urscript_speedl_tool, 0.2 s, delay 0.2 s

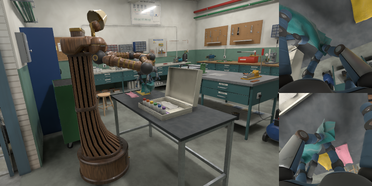R 29 381 1835, 0 100 1, -72 -1 70, 0, tips 0 -18 177, 115 0 177, -1 2 178, -123 -1 175. L 143 377 1978, 1 100 1, -72 0 70, 0, tips 0 0 176, 115 1 177, 0 -19 176, -127 0 172. Base. Camera 590, -1 26 97, 100 5 0

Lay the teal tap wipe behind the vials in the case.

speedl(in_tool([0.098, -0.135, -0.013, -0.01, 0.01, -0.50]), a=5) # right
rq_move(255) # right
set_thumb([0.000, 0.000, 0.000]) # right
set_index([0.000, 0.000, 0.000]) # right
set_middle([0.000, 0.000, 0.000]) # right
set_ring([0.000, 0.000, 0.000]) # right
speedl(in_tool([0.122, -0.050, -0.010, 0.02, -0.01, -0.53]), a=5) # left
rq_move(255) # left
set_thumb([0.000, -0.016, -0.011]) # left
set_index([0.000, 0.000, 0.000]) # left
set_middle([0.000, 0.020, -0.017]) # left
set_ring([0.000, 0.000, 0.000]) # left
set_base([0.000, 0.000, 0.00])
